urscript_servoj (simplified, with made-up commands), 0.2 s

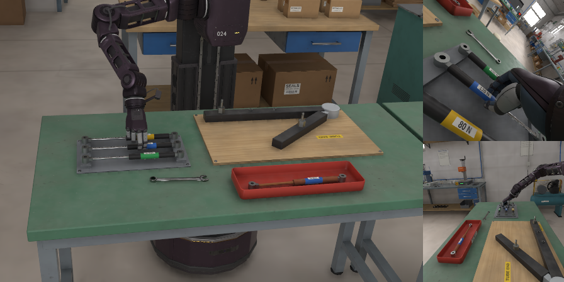R joints 80 80 -110 95 -125 31 -132, 470 -428 21, 0 0 -100, 99 -15 0, 13, tips 13 25 104, 20 50 105, 6 50 105, -8 34 51, -18 33 45. Torso joints 701. Base. Camera 1880 -789 843, -81 34 -48, 36 93 6
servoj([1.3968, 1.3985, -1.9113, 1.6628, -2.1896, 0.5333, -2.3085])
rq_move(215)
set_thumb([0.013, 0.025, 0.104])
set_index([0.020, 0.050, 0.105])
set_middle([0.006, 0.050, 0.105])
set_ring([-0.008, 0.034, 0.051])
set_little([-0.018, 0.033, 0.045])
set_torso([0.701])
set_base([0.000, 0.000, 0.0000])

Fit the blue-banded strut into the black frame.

servoj([1.4198, 1.4145, -1.9000, 1.6824, -2.1610, 0.5627, -2.3402])
rq_move(255)
set_thumb([0.014, 0.040, 0.100])
set_index([0.019, 0.043, 0.103])
set_middle([0.005, 0.043, 0.102])
set_ring([-0.008, 0.034, 0.049])
set_little([-0.018, 0.034, 0.044])
